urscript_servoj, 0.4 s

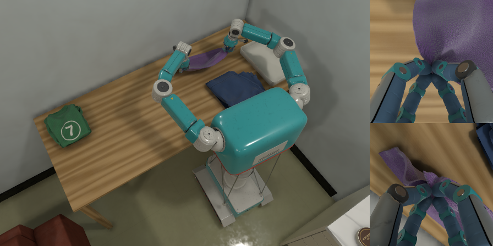R joints 84 43 -56 77 79 -95 -54, 591 -191 940, 19 4 -98, -21 98 0, 6, tips 0 -8 123, 9 0 123, 0 10 123, -7 0 123. L joints 99 41 -81 75 -86 80 14, 585 130 939, 19 -3 -98, 74 -65 16, 3, tips 0 9 123, 8 0 123, 0 -7 122, -9 0 121. Torso joints 353. Base. Camera -423 627 2351, 42 -22 -88, -46 -89 0
servoj([1.4583, 0.7580, -0.9780, 1.3439, 1.3731, -1.6517, -0.9342]) # right
rq_move(244) # right
set_thumb([0.000, -0.008, 0.123]) # right
set_index([0.009, 0.000, 0.123]) # right
set_middle([0.000, 0.010, 0.123]) # right
set_ring([-0.007, 0.000, 0.123]) # right
servoj([1.7329, 0.7109, -1.4151, 1.3124, -1.4924, 1.4037, 0.2456]) # left
rq_move(248) # left
set_thumb([0.000, 0.009, 0.123]) # left
set_index([0.008, 0.000, 0.123]) # left
set_middle([0.000, -0.007, 0.122]) # left
set_ring([-0.009, 0.000, 0.121]) # left
set_torso([0.353])
set_base([0.000, 0.000, 0.0000])

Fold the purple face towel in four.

servoj([1.5622, 0.7394, -0.9622, 1.3532, 1.3981, -1.6780, -0.8618]) # right
rq_move(255) # right
set_thumb([0.000, 0.023, 0.095]) # right
set_index([-0.032, 0.000, 0.077]) # right
set_middle([0.000, -0.031, 0.078]) # right
set_ring([0.034, 0.000, 0.075]) # right
servoj([1.7981, 0.8377, -1.3786, 1.4009, -1.4839, 1.4402, 0.2245]) # left
rq_move(255) # left
set_thumb([0.000, -0.022, 0.094]) # left
set_index([-0.032, 0.000, 0.078]) # left
set_middle([0.000, 0.031, 0.079]) # left
set_ring([0.029, 0.000, 0.081]) # left
set_torso([0.351])
